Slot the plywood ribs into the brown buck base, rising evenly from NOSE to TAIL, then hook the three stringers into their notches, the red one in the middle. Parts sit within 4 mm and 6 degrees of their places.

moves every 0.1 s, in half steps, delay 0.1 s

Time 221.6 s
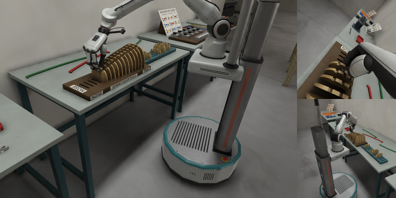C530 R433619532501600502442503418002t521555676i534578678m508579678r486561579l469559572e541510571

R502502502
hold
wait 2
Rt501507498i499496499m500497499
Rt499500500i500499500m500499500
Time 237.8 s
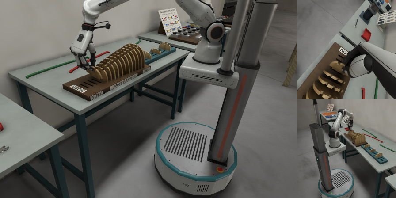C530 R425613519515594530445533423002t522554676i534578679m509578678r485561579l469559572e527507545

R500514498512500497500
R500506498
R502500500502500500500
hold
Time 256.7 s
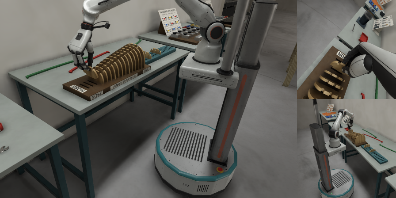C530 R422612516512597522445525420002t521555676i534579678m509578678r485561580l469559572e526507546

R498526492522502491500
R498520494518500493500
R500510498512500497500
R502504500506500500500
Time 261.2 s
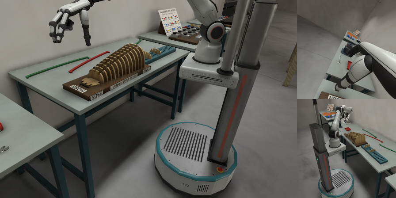C530 R419565480493594466438470428136t521488676i534645678m509645678r486557593l470555585e539494545

R483462519475530513500
R482468535479536511500
R483476553484542509500
R483484563492544506500
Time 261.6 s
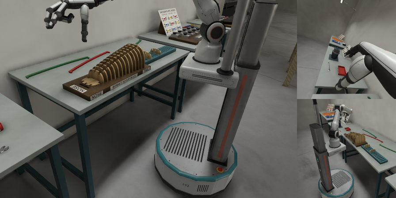C530 R413557485475585454426453452136t521488676i534645678m509645678r486557593l470555585e547488548

R484490565502540506500
R483494563512536505500
R485492563516536505500
R491490563518534503500
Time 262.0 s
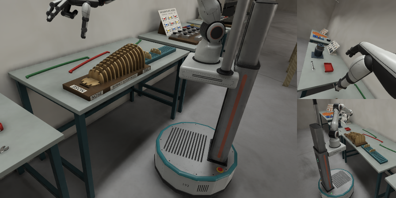C530 R408556500460585466417451475136t521488676i534645678m509645678r486557593l470555585e555483549

R495488562520532501500
R497492558518530499500
R497498552514532497500
R495504546512534495500
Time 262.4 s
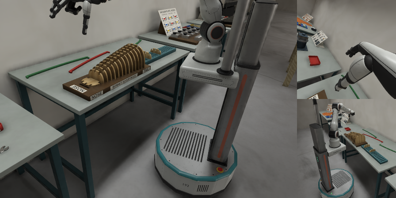C530 R406555515454588487412453490136t521488676i534645678m509645678r486557593l470555585e560480549

R494510536508532492500
R496520528501532488500
R499526520499532486500
R503530514497530486500
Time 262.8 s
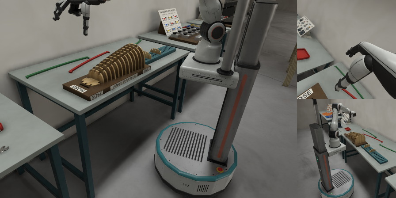C530 R405559523460592500409460512136t521488676i534645678m509645678r486557593l470555585e558481547

R508532508497528486500
R512534503497526484500
R516534499497524484500
R522536495495522482500
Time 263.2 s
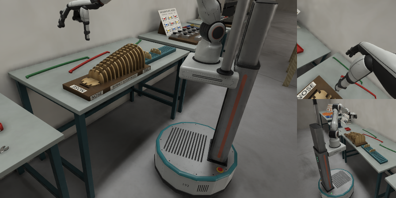C530 R408568525472596504409472532136t521488676i534645678m509645678r486557593l470555585e554484543

R526534493495520482500
R526530491497518484500
R527528488497516484500
R525524489497512484500
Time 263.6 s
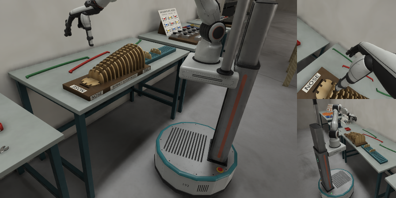C530 R414576523485599504413485546136t521488676i534645678m509645678r486557593l470555585e550487540

R525522489497510486500
R523520489495510488500
R521514489495508490500
R518512491497506490500
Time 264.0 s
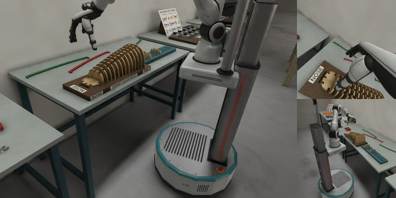C530 R419581520495600502416495554136t521488676i534645678m509645678r486557593l470555585e547489538

R514508493500504492500
R510506497500504496500
R508502500498502498500
hold
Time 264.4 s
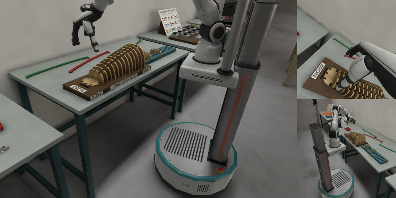C530 R422583519500600501418499557136t521488676i534645678m509645678r486557593l470555585e546490537

hold
hold
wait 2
R504496506
hold
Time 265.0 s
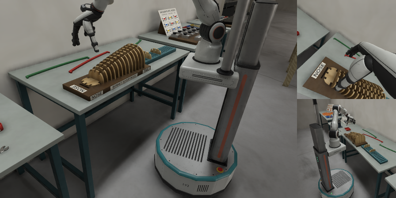C530 R422583519500600500418500557136t521488676i534645678m509645678r486557593l470555585e546490537

hold
hold
R504516500
R504534502
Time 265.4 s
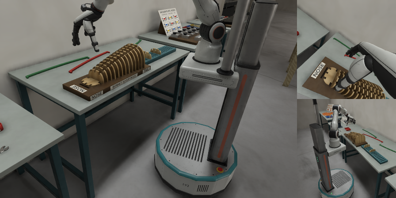C530 R422583519500600500418500557136t521488676i534645678m509645678r486557593l470555585e546490537

R502554502
R502562500500500500500
R504578500
R502584500
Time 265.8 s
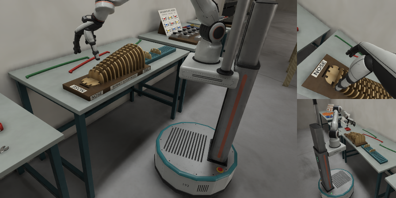C530 R422597519501600501418501557136t521488676i534645678m509645678r486557593l470555585e543492536

R502590502
R502584502
R502572502
R504560500
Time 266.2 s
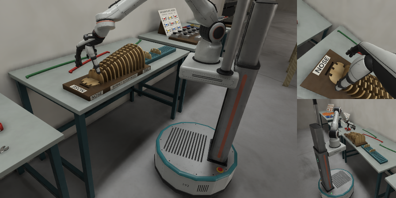C530 R422616519501600501418501557136t521488676i534645678m509645678r486557593l470555585e537498534

R504544500
R504528502
R502512502
hold
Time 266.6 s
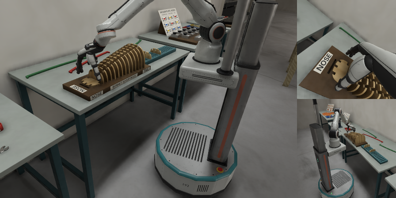C530 R422625519501600501418500557136t521488676i534645678m509645678r486557593l470555585e533502533

hold
R502498500
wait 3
R504500502
R504504502
R504508502502500500500
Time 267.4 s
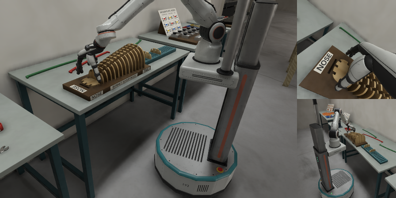C530 R422626519501600501418500557136t521488676i534645678m509645678r486557593l470555585e533503533

R504508502
R504508502502500502500
R506508502502502502500
R504508502
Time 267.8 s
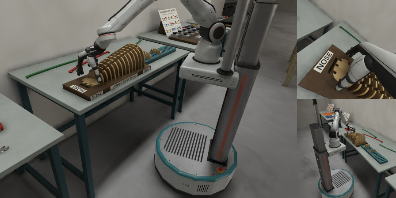C530 R423628519500600502418499557136t521488676i534645678m509645678r486557593l470555585e532504532

R502508500
R502510500
R504510500
R502508502
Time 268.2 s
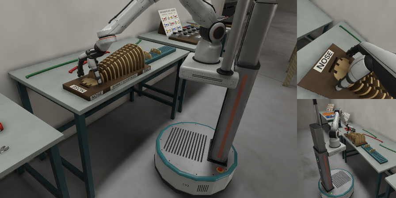C530 R423630519500600503418499558136t521488676i534645678m509645678r486557593l470555585e532505531

R502506502
R502498502
Rr499501501
Rr499501501
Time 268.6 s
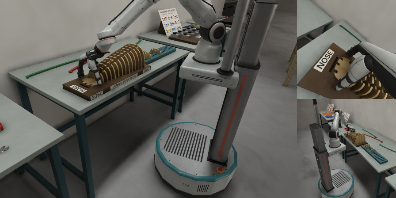C530 R423632519500600503418498558136t521488676i534645678m509645678r486557593l470555585e531505531

hold
Rr500500501
Rr500500501
hold
Rt500502500i500498500m500498500
Rt500505500i500495500m500495500
Rt500505500i500495500
Rt500505500i500496500m500495500
